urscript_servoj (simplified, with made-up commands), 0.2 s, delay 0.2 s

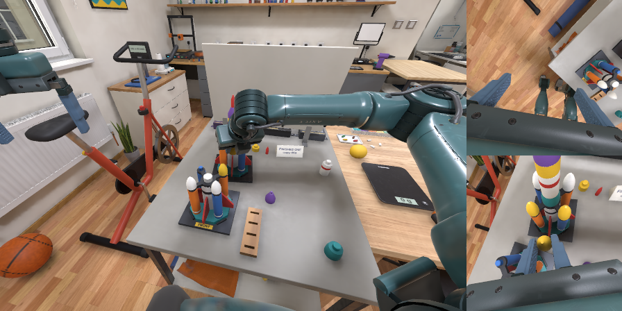R joints 97 44 -93 115 -118 80 75, 522 -156 178, 57 -2 -82, -2 -100 1, 24. L joints 120 39 -97 83 -68 105 -135, 486 218 324, 0 0 -100, 0 -100 0, 110. Torso joints 327. Base. Camera 112 -26 488, 75 -24 -62, -30 -95 0
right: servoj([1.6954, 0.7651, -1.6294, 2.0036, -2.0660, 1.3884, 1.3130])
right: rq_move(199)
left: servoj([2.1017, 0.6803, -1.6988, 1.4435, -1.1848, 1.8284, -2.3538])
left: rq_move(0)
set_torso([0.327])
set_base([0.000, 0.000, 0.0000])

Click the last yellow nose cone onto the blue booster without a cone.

right: servoj([1.6978, 0.4973, -1.6301, 1.9372, -2.0725, 1.4718, 1.4843])
right: rq_move(255)
left: servoj([2.1035, 0.6782, -1.6979, 1.4409, -1.1833, 1.8308, -2.3535])
set_torso([0.326])
set_base([0.000, 0.000, -0.0001])
